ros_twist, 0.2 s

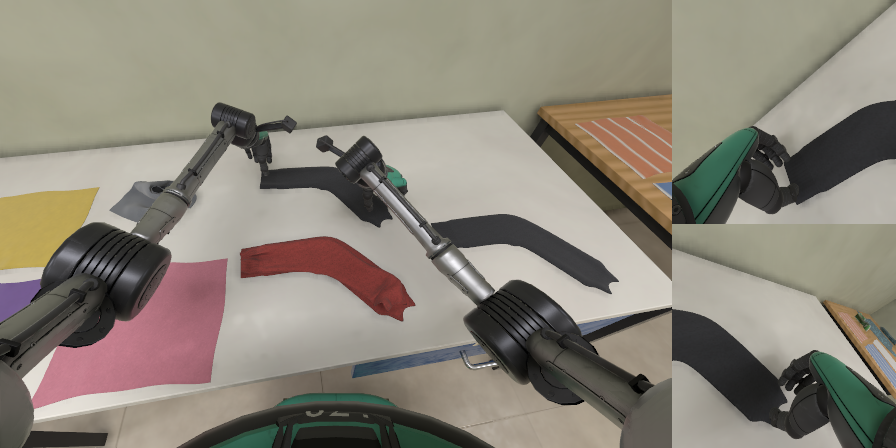R 565 -98 856, -1 0 -100, 74 -68 -1, 32, tips 15 23 124, 21 70 126, 4 71 126, -12 71 122, -27 73 109. L 689 188 864, -1 -1 -100, -100 -9 1, 32, tips 15 -23 125, 21 -70 125, 4 -71 126, -13 -71 121, -27 -73 109. Base. Head 0 49. Camera 104 0 1359, 61 0 -79, 0 -100 0

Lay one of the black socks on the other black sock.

right_twist: {linear: {x: 0.010, y: 0.004, z: -0.046}, angular: {x: 0.01, y: 0.00, z: -0.16}}
right_gripper: {position: 0.032}
right_thumb: {thumb_x: 0.000, thumb_y: 0.000, thumb_z: 0.000}
right_index: {index_x: 0.000, index_y: 0.000, index_z: 0.000}
right_middle: {middle_x: 0.000, middle_y: 0.000, middle_z: 0.000}
right_ring: {ring_x: 0.000, ring_y: 0.000, ring_z: 0.000}
right_little: {little_x: 0.000, little_y: 0.000, little_z: 0.000}
left_twist: {linear: {x: 0.018, y: -0.005, z: -0.050}, angular: {x: 0.00, y: 0.00, z: 0.00}}
left_gripper: {position: 0.032}
left_thumb: {thumb_x: 0.000, thumb_y: 0.000, thumb_z: 0.000}
left_index: {index_x: 0.000, index_y: 0.000, index_z: 0.000}
left_middle: {middle_x: 0.000, middle_y: 0.000, middle_z: 0.000}
left_ring: {ring_x: 0.000, ring_y: 0.000, ring_z: 0.000}
left_little: {little_x: 0.000, little_y: 0.000, little_z: 0.000}
cmd_vel: {linear: {x: 0.000, y: 0.000}, angular: {z: 0.00}}
head: {pan: 0.00, tilt: 0.00}
